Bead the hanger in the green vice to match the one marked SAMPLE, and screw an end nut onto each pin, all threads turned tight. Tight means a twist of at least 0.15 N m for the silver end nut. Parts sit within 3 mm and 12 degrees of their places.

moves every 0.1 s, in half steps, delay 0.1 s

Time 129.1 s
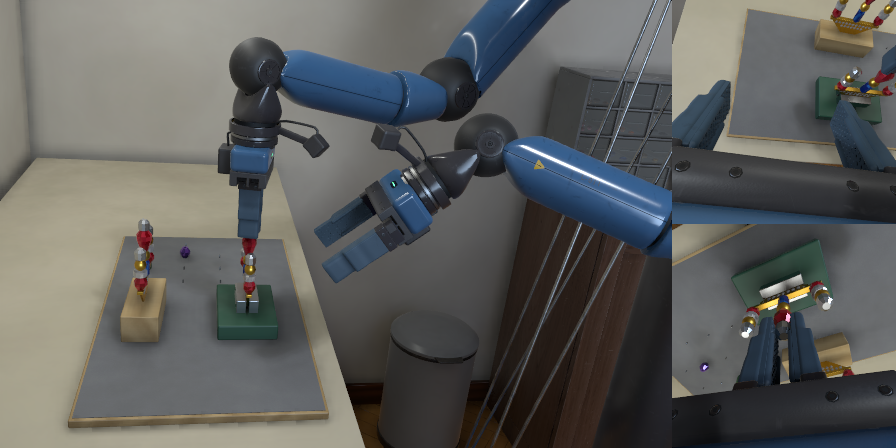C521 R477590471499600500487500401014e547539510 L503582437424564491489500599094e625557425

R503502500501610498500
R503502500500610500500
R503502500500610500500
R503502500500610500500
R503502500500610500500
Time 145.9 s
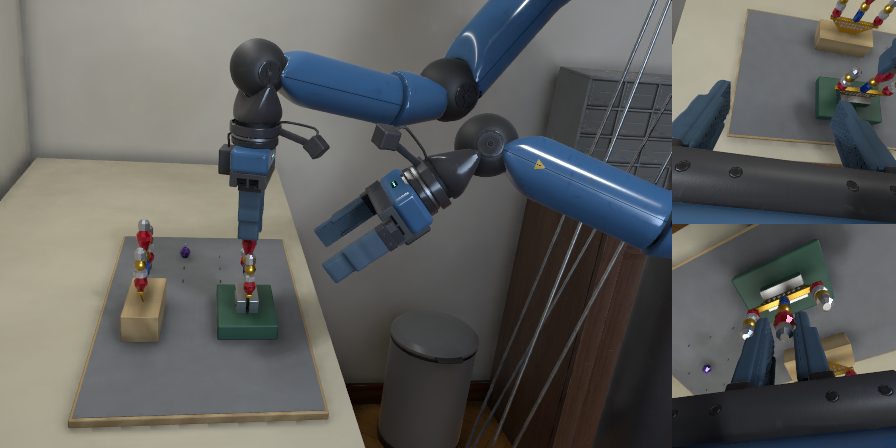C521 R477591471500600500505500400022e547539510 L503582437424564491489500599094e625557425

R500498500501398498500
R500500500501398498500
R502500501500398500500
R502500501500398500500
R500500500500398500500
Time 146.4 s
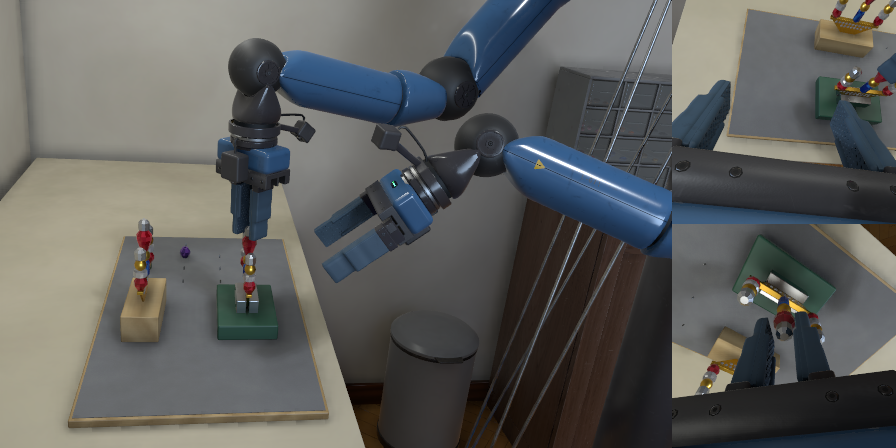C521 R477591471500600500585500448022e546539509 L503582437424564491489500599094e625557425

R501498498500398500500
R501498498500404500478
R500500500500438500500
R500500500500474500500
hold
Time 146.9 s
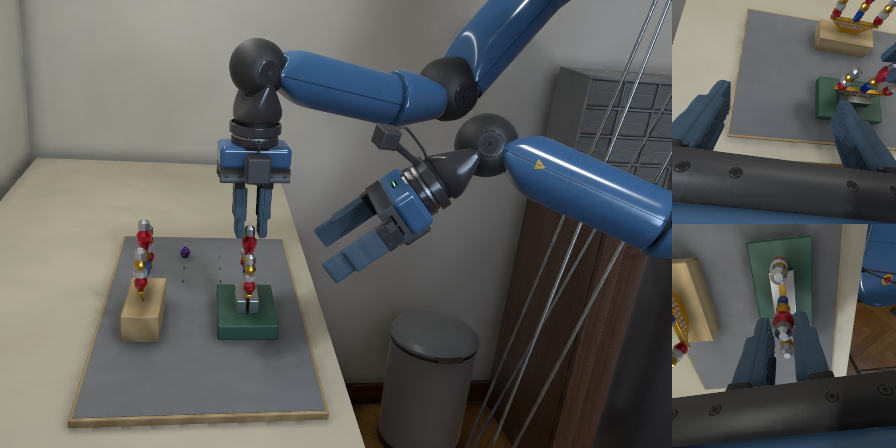C521 R477591471500600500596500529014e546539509 L503582437424564491489500599094e625557425

hold
hold
hold
R502500501500544500500
R502500501500588500500
R502500501500604500500
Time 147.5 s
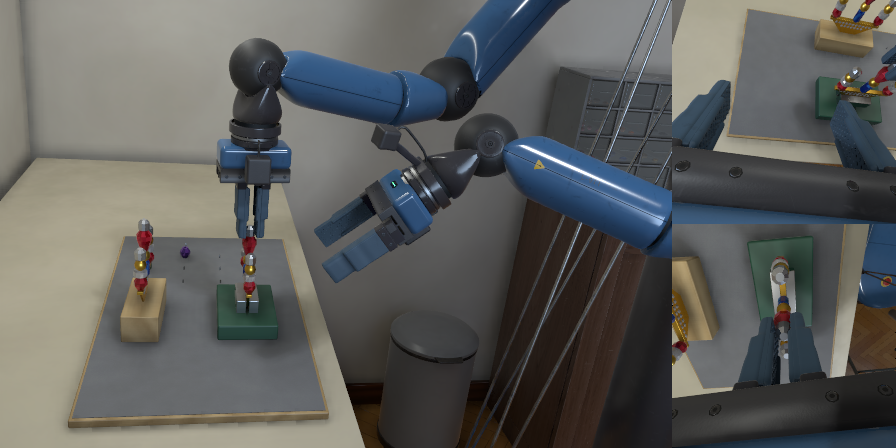C521 R477591471500600500598500519014e547539509 L503582437424564491489500599094e625557425

R502500501500604500500
R502500501500604500500
R502500501500604500500
R502500501500604500500
R502500501500604500500
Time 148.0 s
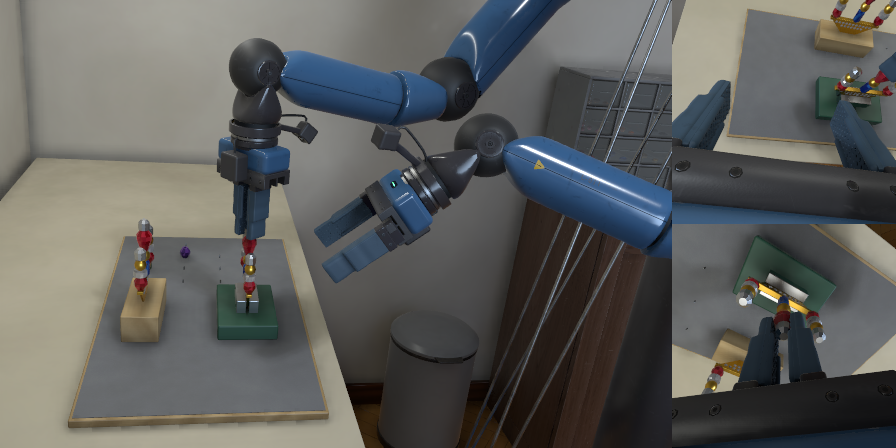C521 R477591471500600500570500428014e547539509 L503582437424564491489500599094e625557425

R502500501500606500500
R502500501500606500500
R502500501500604500500
R502500501500604500500
R502500501500604500500
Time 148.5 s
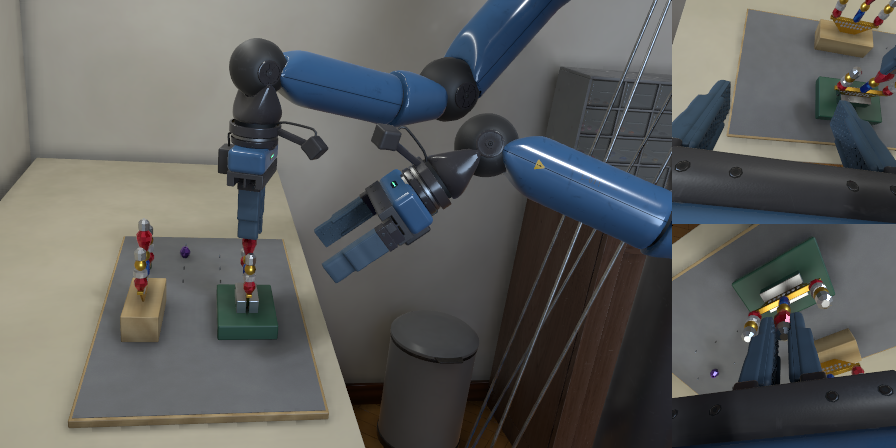C521 R477591471500600500478500402014e547539509 L503582437424564491489500599094e625557425

R502500501500604500500
R500500500500606500500
R499500502500606500500
R500498503500606500500
R502498501500606500500
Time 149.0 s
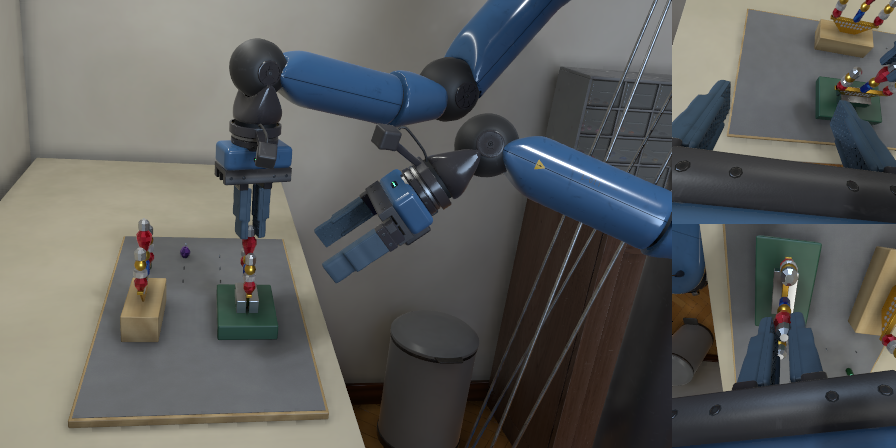C521 R477591471500600500407500464014e547539509 L503582437424564491489500599094e625557425

R502498501500604500500
R500498500500598500500
R500498500500562500500
R500498500500522500500
hold
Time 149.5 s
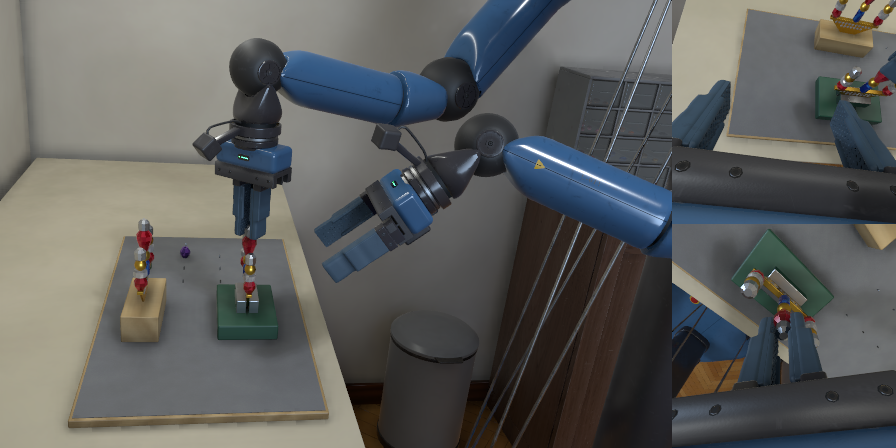C521 R477591471500600500412500547014e547539510 L503582437424564491489500599094e625557425

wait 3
R500498497
hold
hold
R498498499500500500510
R498498499500500500509
hold
hold
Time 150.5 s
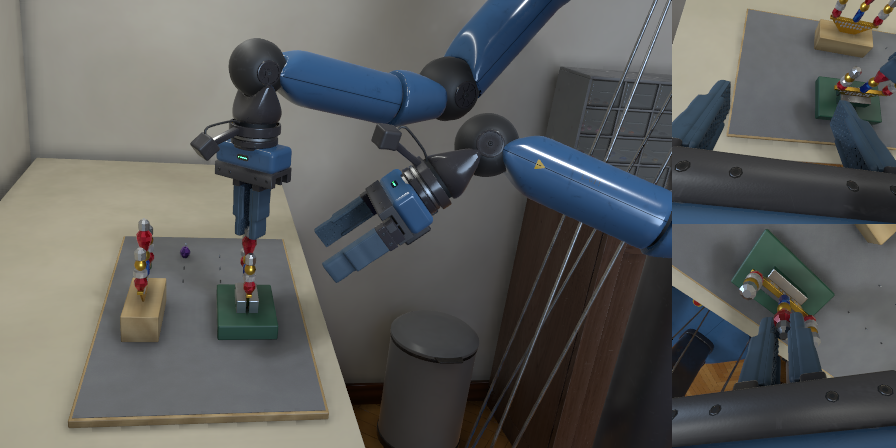C521 R477591471500600500413500549014e546539509 L503581437424564491489500599094e625557425

hold
hold
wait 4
R502500501
hold
hold
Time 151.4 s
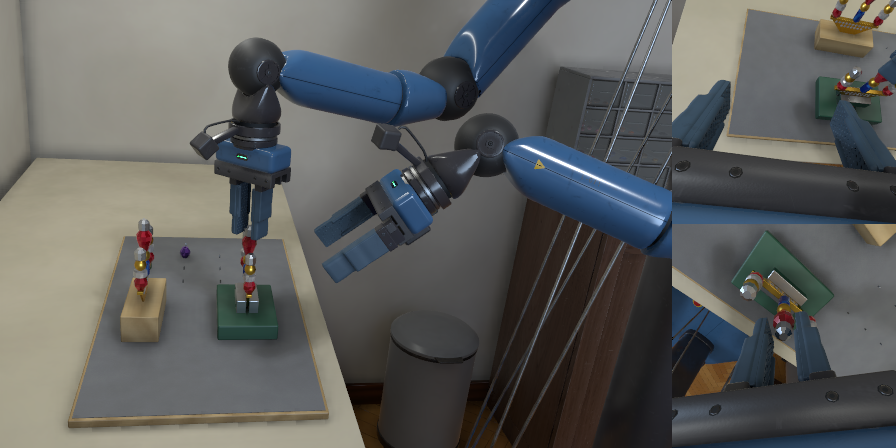C521 R477591471500600500413500549023e546539509 L503582437424564491489500599094e625557425

hold
R500482500
R502466501499500502500
R512462511490506507500
R525470523482512512500
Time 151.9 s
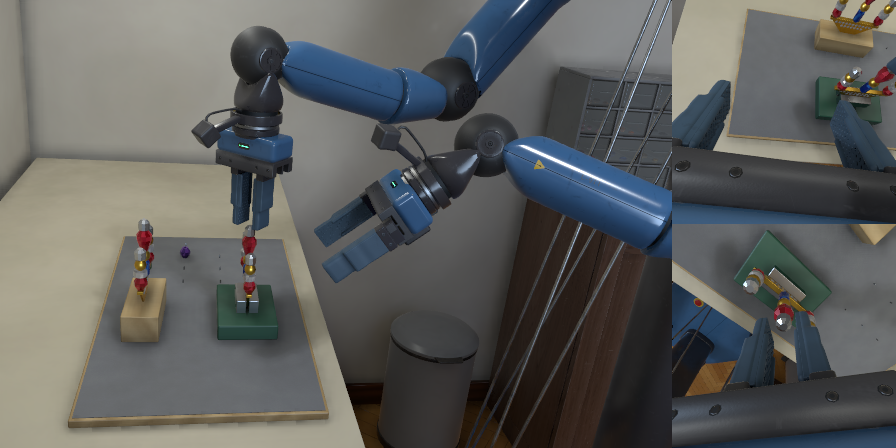C521 R477586471499600499413500549023e547539510 L503582437424564491489500599094e625557425

R534482531475516514500
R539494535474518516500
R538502537473518518500
R536502535473518520500
R535502537475518522500
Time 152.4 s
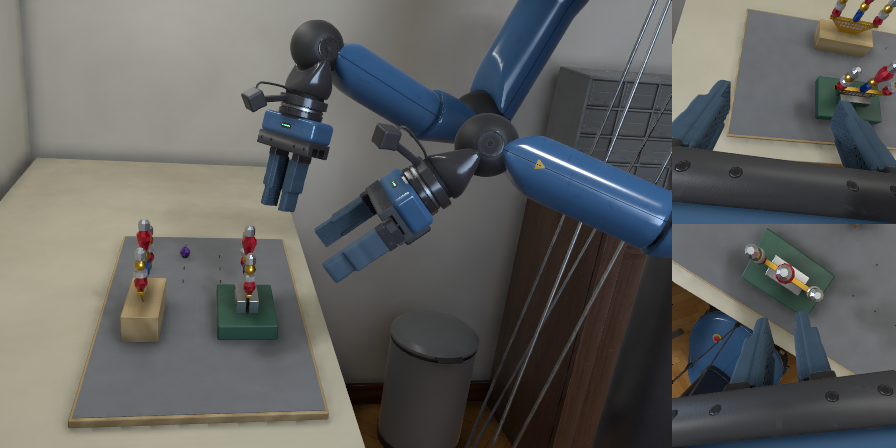C521 R486583480481595477422500562023e564553522 L503581437424564491489500599094e625557425

R535502537475518522500
R537500538475518522500
R537498538477518523540
R535498537478518524540
R534498539480518525540
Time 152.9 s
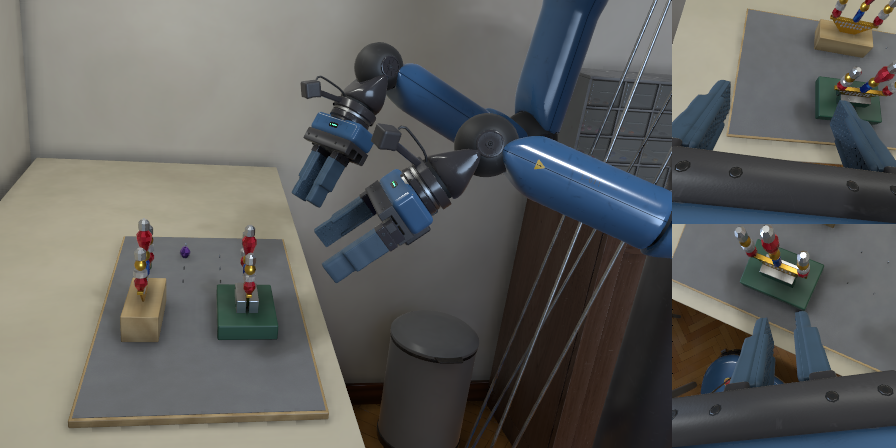C521 R496582490457582462433500575023e590561536 L503582437424564492489500599094e625557425

R534498539482518526540
R533498536482516526540
R524498529486512520540
R516498519492508511540
R506500509495504507530
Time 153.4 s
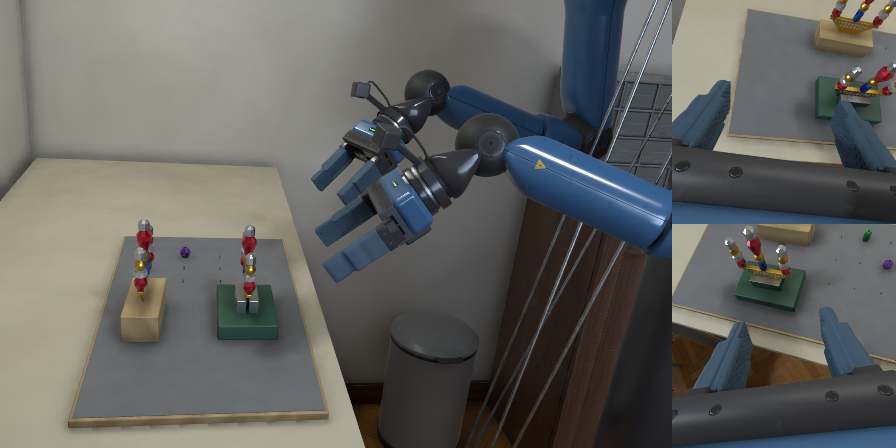C521 R504582499436564458445500583071e617560543 L503581437424564491489500599094e625557425

hold
hold
hold
hold
hold
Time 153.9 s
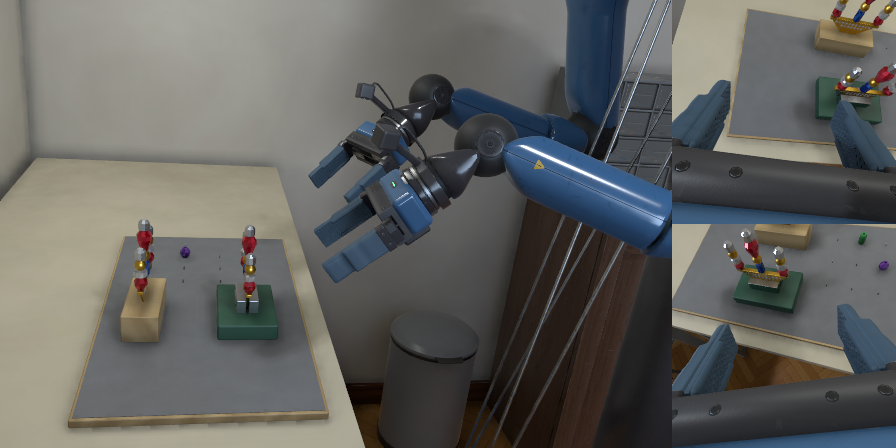C521 R505582500434562458446500584094e620559544 L503582437424564491489500599094e625557425

hold
hold
hold
hold
hold
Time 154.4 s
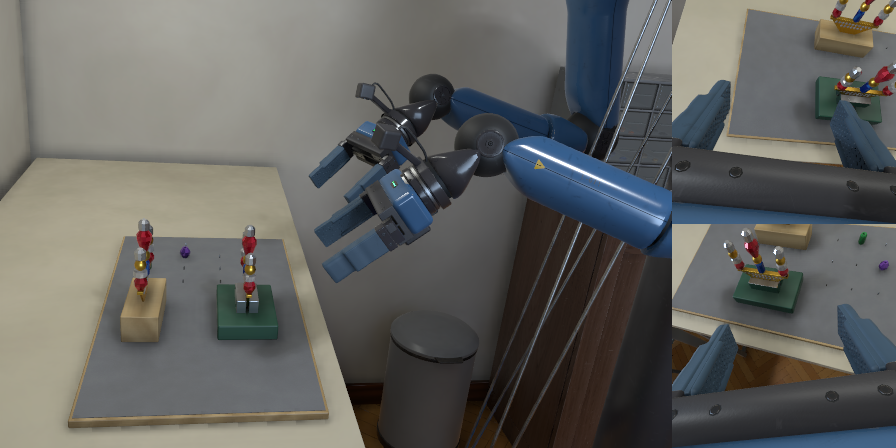C521 R505582500434562458446500584094e620559544 L503582437424564491489500599094e625557425

hold
hold
hold
hold
hold
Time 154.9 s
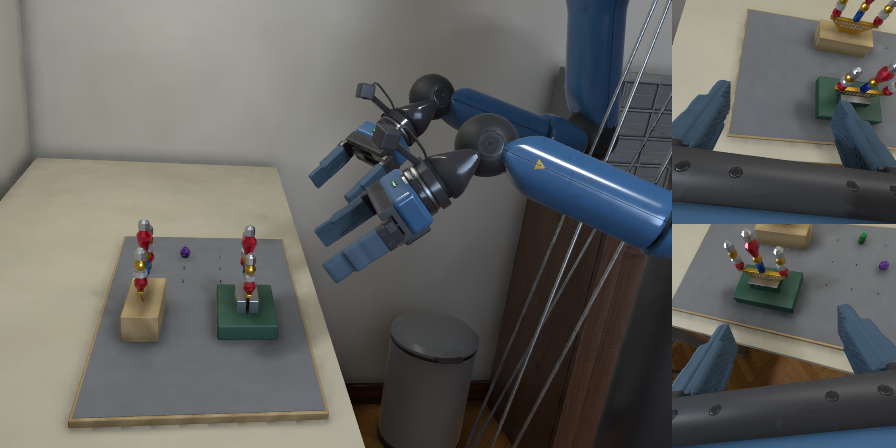C521 R505582500434562458446500584094e620559544 L503582437424564491489500599094e625557425

done
